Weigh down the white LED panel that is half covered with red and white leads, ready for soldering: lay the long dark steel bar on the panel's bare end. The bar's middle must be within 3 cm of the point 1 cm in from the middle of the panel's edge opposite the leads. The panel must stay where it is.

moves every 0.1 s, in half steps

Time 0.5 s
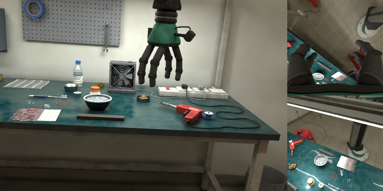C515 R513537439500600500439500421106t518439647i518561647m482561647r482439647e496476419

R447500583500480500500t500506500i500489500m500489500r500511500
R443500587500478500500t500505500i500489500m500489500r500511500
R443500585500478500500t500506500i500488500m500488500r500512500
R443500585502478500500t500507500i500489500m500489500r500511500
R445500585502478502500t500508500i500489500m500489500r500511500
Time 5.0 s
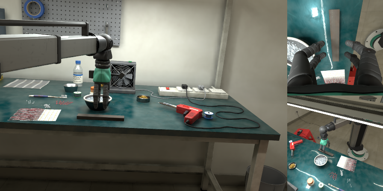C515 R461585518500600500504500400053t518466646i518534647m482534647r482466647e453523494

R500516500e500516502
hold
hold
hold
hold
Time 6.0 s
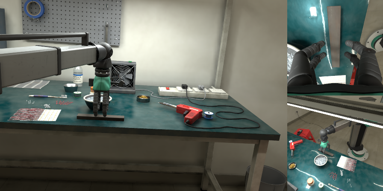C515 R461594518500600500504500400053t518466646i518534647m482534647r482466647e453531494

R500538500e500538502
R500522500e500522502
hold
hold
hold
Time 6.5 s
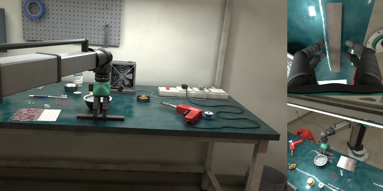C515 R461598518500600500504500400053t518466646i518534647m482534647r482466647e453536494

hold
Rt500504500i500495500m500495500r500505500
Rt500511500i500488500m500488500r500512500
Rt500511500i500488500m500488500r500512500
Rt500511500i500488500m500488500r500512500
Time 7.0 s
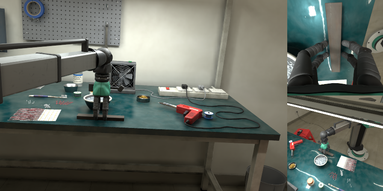C515 R461598518500600500504500400031t518476646i518524647m482524647r482476647e453536494

Rt500503500i500498499m500498499r500502499
Rt500509497i500486495m500486495r500514495
Rt500520491i500471486m500470486r500529486
Rt500528485i500459477m500459477r500540477
Rt500527486r500539478
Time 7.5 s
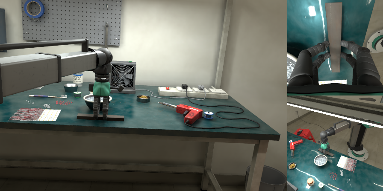C515 R461598518500600500504500400025t518480645i518520646m482520646r482480645e453536494

Rt500527487i500461478m500461478
Rr500538479
hold
hold
R500498500
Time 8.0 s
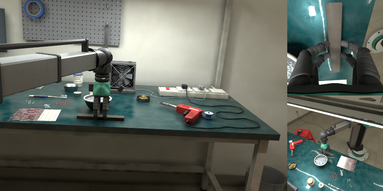C515 R461598518500600500504500400024t518480645i518520646m482520646r482480645e453536494

R500488500e500488502
R500470500e500472502
R500454498e500460502
R500442498e500456500
R500438500e500456502
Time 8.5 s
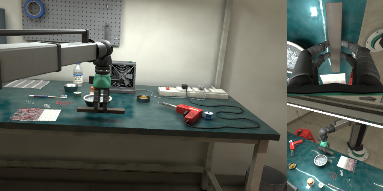C515 R461589518500600500504500400024t518480645i518520646m482520646r482480645e453528494

R500438500e500456502
R500444500e500458502
R500458498e500464502
Re500484502
hold
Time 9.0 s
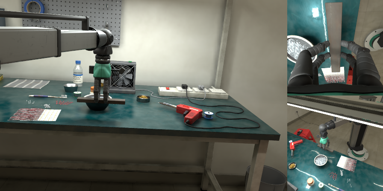C515 R461580518500600500504500400024t518480645i518520646m482520646r482480645e453518494

hold
hold
hold
R490498500500492500500
R480498502500482500500
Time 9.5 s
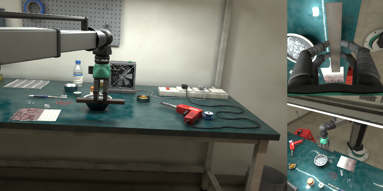C515 R461580518500600500507500400024t518480645i518520646m482520646r482480645e452518494

R470500502500472500500
R464500500500464500500
R460498500500462500500
R458498502500462500500
R460500502500462500500
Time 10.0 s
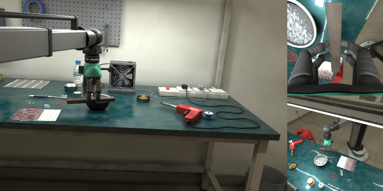C515 R450580519500600500542500409024t518480645i518520646m482520646r482480645e443518495

R460500502500462500500
R460498502500462500500
R460498502500462500500
R460498500500462502500
R458500502500462502500
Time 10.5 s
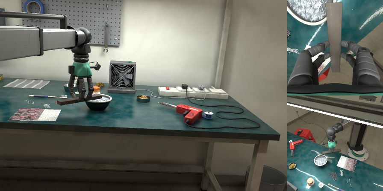C515 R438580519499600500572500431024t518480645i518520646m482520646r482480645e433518495

R460500502500462500500
R460500502500462500500
R460498502500464500500
R460498502500464500500
R460498500500462500500
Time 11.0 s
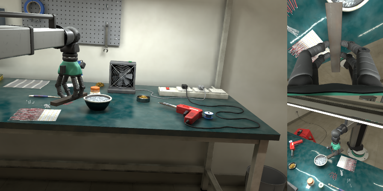C515 R427580520500600499592500461024t518480645i518520646m482520646r482480645e423518495

R458498500500462500500
R460500502500462500500
R462500502500462500500
R460500502500462502500
R460500502500464502500
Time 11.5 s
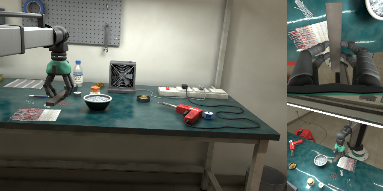C515 R416580520500600499600500497024t518480645i518520646m482520646r482480645e413518496

R468500502500470500500
R476498500500476500500
R486498500500486500500
R492500500500494500500
hold
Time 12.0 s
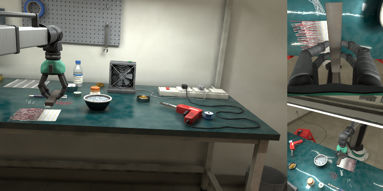C515 R411580521500600499599500513024t518480645i518520646m482520646r482480645e408518496

hold
hold
hold
hold
R500508498e500512498
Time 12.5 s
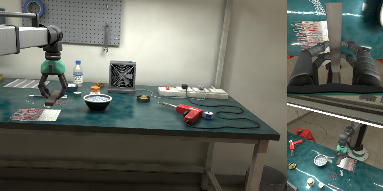C515 R411580521500600499599500513024t518480645i518520646m482520646r482480645e408518496

R500524498e500528498
R500540500e500538498
R500550500e500544500
R500552500e500544498
R500552500e500542498
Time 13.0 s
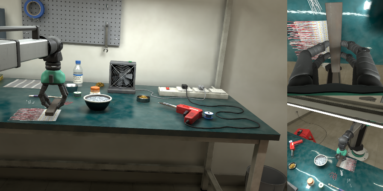C515 R411591521500600499599500513024t518480645i518520646m482520646r482480645e408529496

R500548500e500542498
R500538498e500542498
Re500524498
R500502500
hold
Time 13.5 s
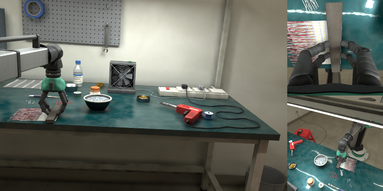C515 R411598521500600499599500513024t518480645i518520645m482520646r482480645e408536496

hold
hold
R500504498t500522490i500468484m500467483r500531485
Rt500509497i500487496m500486496r500513496
Rt500499500i500501500m500501500r500499500
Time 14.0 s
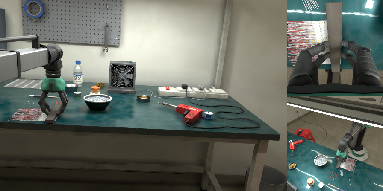C515 R411598521500600500599500513026t519479645i518521646m482521646r482479646e408536496

R500502500500498500500t500498500i500502500m500502500r500498500
Rt500497500i500503500m500503500r500497500
Rt500496500i500503500m500503500r500497500
Rt500492500i500507500m500507500r500492500
Rt500494501i500507501r500493501
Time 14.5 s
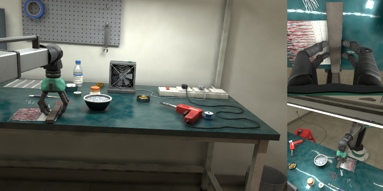C515 R411598520500600500599500513040t519472646i518527646m482527646r482473646e408537496

Rt500496501m500505501
hold
Rt500499500r500499500
hold
hold
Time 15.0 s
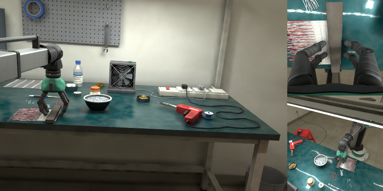C515 R411598520500600500599500513046t519469646i518531647m482531647r482469646e408537496

R500496500
R500486500e500486500
R500472500e500472500
R500458500e500462500
R500446500e500456500
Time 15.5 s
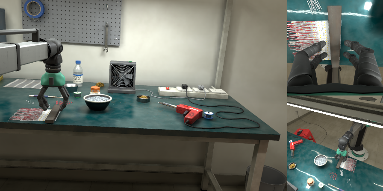C515 R411591520500600500599500513046t519469646i518531647m482531647r482469646e408531496

R500442500e500456500
R500444500e500456500
R500444500e500458500
R500444500e500458500
R500444500e500458500
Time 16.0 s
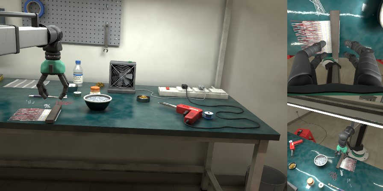C515 R411579520500600500599500513046t519469646i518531647m482531647r482469646e408518496

R500450500e500458500
R500462500e500462500
R500480500e500480500
hold
hold
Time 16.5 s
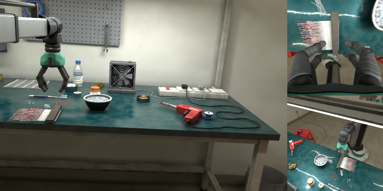C515 R411572520500600500599500513046t519469646i518531647m482531647r482469646e408511496

hold
hold
hold
hold
hold
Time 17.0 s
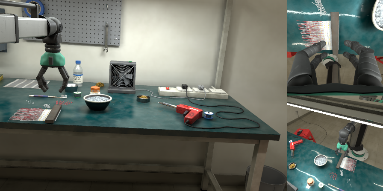C515 R411572520500600500599500513046t519469646i518531647m482531647r482469646e408511496

hold
hold
hold
hold
hold
